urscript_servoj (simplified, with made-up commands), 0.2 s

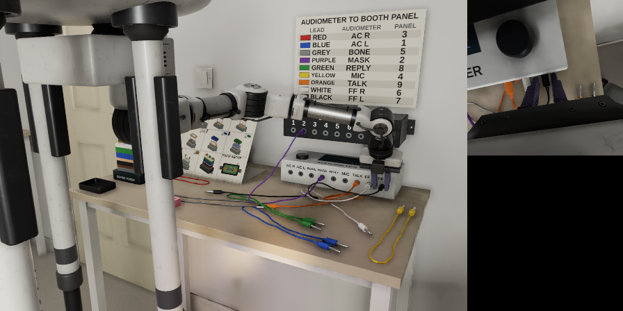R joints 6 93 101 70 -75 -75 -80, 806 -405 48, 38 -1 -93, 0 -100 1, 23. Torso joints 667. Base. Camera -361 -603 438, 82 51 -26, 52 -85 -1
servoj([0.0969, 1.6236, 1.7652, 1.2241, -1.3040, -1.3146, -1.3898])
rq_move(201)
set_torso([0.667])
set_base([0.000, 0.000, 0.0000])

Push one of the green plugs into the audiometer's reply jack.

servoj([0.0859, 1.6383, 1.7533, 1.2569, -1.3085, -1.3336, -1.4048])
